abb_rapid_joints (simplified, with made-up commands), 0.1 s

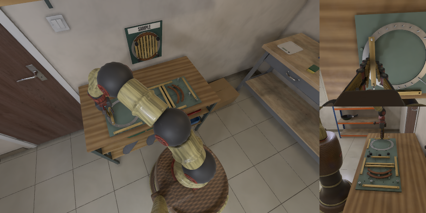R joints -29 39 26 77 0 38 30, 610 317 51, 0 0 -100, -2 -100 0, 17. Torso joints 243. Camera 41 168 938, 46 -21 -86, -41 -91 1
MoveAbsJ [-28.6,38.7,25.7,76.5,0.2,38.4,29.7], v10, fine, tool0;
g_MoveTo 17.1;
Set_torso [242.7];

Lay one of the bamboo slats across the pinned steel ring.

MoveAbsJ [-28.5,39.6,26.2,76.2,0.2,37.2,29.7], v100, fine, tool0;
g_MoveTo 9.5;
